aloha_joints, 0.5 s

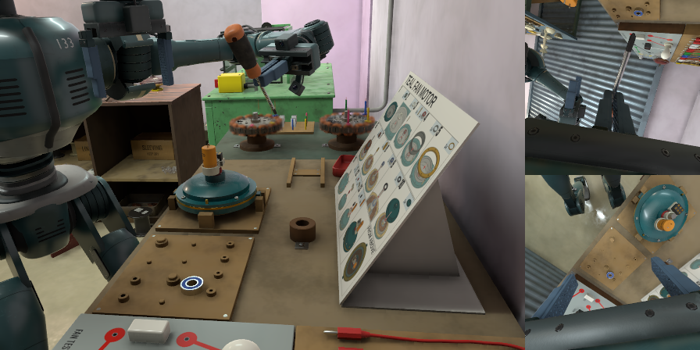R joints 119 3 -85 89 -61 96 -92, 346 68 289, 0 0 -100, 0 100 0, 110. L joints 80 85 -75 99 162 -70 -78, 418 281 271, 13 -96 -26, 99 14 -1, 4. Torso joints 334. Base. Camera 964 -273 386, -66 66 -36, 72 69 -5
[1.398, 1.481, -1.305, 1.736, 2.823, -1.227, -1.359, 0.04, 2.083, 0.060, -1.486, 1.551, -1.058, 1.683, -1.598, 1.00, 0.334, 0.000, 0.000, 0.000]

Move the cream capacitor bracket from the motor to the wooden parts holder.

[1.398, 1.480, -1.305, 1.736, 2.823, -1.227, -1.359, 0.00, 2.083, 0.061, -1.486, 1.552, -1.058, 1.682, -1.598, 1.00, 0.334, 0.010, -0.016, 0.284]
